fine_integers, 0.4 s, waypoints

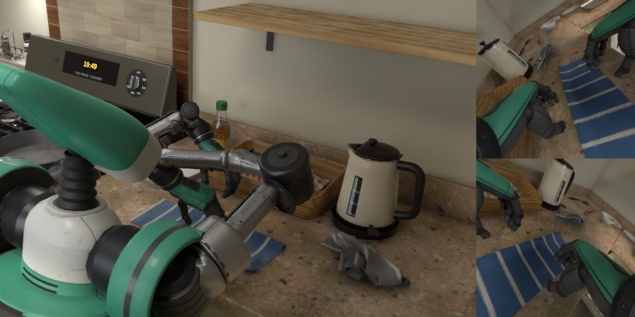R 404 -19 990, 16 5 -99, 50 -87 4, 41, tips 15 19 124, 21 75 126, 4 75 125, -12 76 122, -28 78 109. L 549 35 991, -16 -5 -99, -11 99 -3, 41, tips 14 -19 124, 21 -75 125, 4 -75 125, -13 -75 122, -27 -78 109. Base. Camera -440 -633 1638, 78 47 -42, 54 -84 4
40431,-1928,99036,-30189,-8083,-2641,4133,1459,1887,12447,2120,7512,12553,395,7528,12543,-1247,7568,12163,-2764,7755,10932,54865,3481,99109,1524,-29692,629,4101,1447,-1922,12421,2123,-7520,12529,378,-7525,12546,-1274,-7519,12197,-2731,-7762,10942,0,0,0

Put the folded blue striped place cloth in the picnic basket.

40972,548,96480,-31246,-3049,-2817,4128,1467,1864,12448,2118,7520,12551,397,7533,12540,-1245,7579,12163,-2762,7771,10931,52333,675,96530,-3330,-29345,73,4096,1502,-1860,12422,2120,-7528,12527,381,-7531,12543,-1272,-7530,12196,-2738,-7777,10941,4,1,0
